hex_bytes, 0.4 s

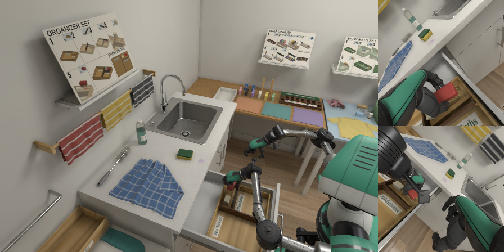R 397 938 967, 0 100 -1, -98 0 22, 39, tips 15 9 116, 15 84 117, 6 43 74, -10 40 66, -22 39 59. L 266 1060 858, 1 100 0, 88 -1 -47, 32, tips 15 -23 124, 24 -70 125, 6 -70 125, -10 -43 56, -22 -41 51. Base. Camera 1164, 1 59 81, 100 -1 0

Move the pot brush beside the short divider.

80080080080080080095580080080080080080080080080080080080080080080080C7D79188157F6720D25800800800800800800800800800800800800800800800800800800
